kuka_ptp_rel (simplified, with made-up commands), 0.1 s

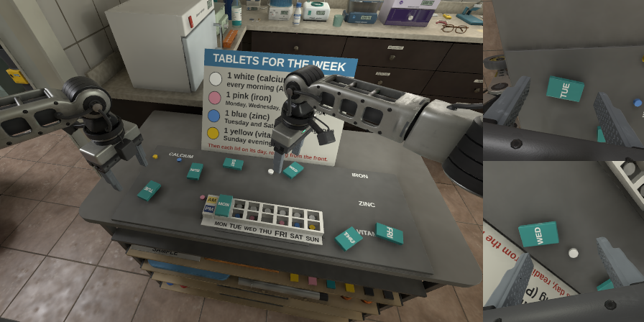R joints 78 8 -89 59 -99 84 -7, 533 -29 88, 0 1 -100, -85 52 1, 76. L joints 57 68 -67 104 -103 85 -71, 412 349 89, 0 0 -100, 97 -25 0, 76. Torso joints 416. Base. Camera 118 15 509, 67 13 -73, 18 -98 0

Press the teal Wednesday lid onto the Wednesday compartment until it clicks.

R: PTP_REL {A1 -0.71, A2 -0.80, A3 -0.37, A4 -2.80, A5 -0.25, A6 -0.67, A7 -0.61}
